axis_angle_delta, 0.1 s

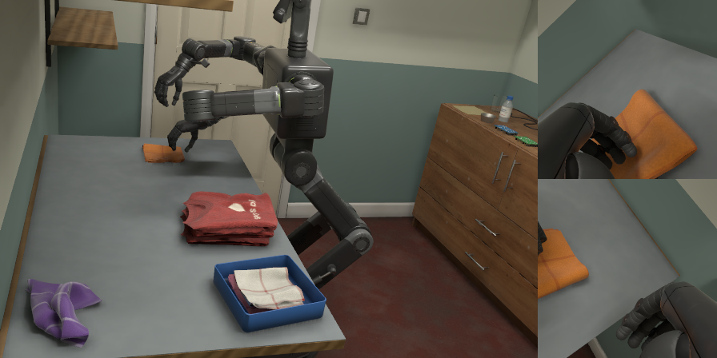R 393 -291 137, 0 0 -100, 86 50 0, 20, tips 15 29 124, 21 64 125, 4 64 125, -13 65 121, -27 66 109. L 362 -97 32, 20 -1 -98, -98 7 -20, 31, tips 15 -24 124, 21 -69 125, 4 -70 125, -12 -70 121, -28 -72 109. Base. Camera 583 1817 784, -26 -88 -40, -97 23 13

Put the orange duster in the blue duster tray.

right position: 0.0 0.0 0.0; gripper: 2.0; thumb: 0.0 0.0 0.0; index: 0.0 0.0 -0.1; middle: 0.0 0.1 -0.1; ring: 0.0 0.0 0.0; little: -0.1 0.0 0.0
left position: 0.0 -0.1 -0.3; gripper: 3.1; thumb: 0.0 0.0 0.0; index: 0.0 0.0 0.0; middle: 0.0 0.0 0.0; ring: 0.0 0.0 0.0; little: 0.0 0.0 0.0
base: 0.0 0.0 0.0
